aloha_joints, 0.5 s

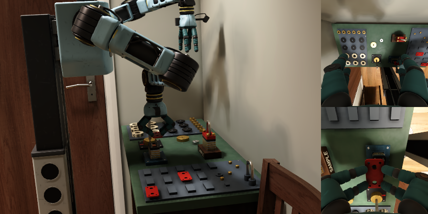R joints 60 17 -103 114 55 -84 -78, 267 9 891, 1 0 -100, -100 0 -1, 24, tips 19 -20 109, 19 20 109, -19 20 109, -19 -20 109. L joints 110 55 -94 108 -75 98 -36, 441 217 1193, 0 0 -100, 0 -100 0, 112, tips 19 66 131, 19 -66 131, -19 -66 131, -19 66 131. Torso joints 814. Base. Camera 99 -1387 1305, 13 97 -21, 99 -14 -5
[1.925, 0.952, -1.641, 1.889, -1.307, 1.713, -0.622, 1.00, 0.019, 0.066, 0.131, 0.019, -0.066, 0.131, -0.019, -0.066, 0.131, -0.019, 0.066, 0.131, 1.054, 0.299, -1.793, 1.982, 0.957, -1.457, -1.361, 0.21, 0.019, -0.020, 0.109, 0.019, 0.020, 0.109, -0.019, 0.020, 0.109, -0.019, -0.020, 0.109, 0.814, 0.000, 0.000, 0.000]

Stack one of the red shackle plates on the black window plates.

[1.925, 0.952, -1.641, 1.889, -1.307, 1.713, -0.622, 1.00, 0.019, 0.066, 0.131, 0.019, -0.066, 0.131, -0.019, -0.066, 0.131, -0.019, 0.066, 0.131, 1.036, 0.257, -1.801, 1.974, 0.944, -1.468, -1.327, 0.08, 0.019, -0.014, 0.106, 0.019, 0.011, 0.104, -0.019, 0.011, 0.104, -0.019, -0.011, 0.104, 0.814, 0.000, 0.000, 0.000]
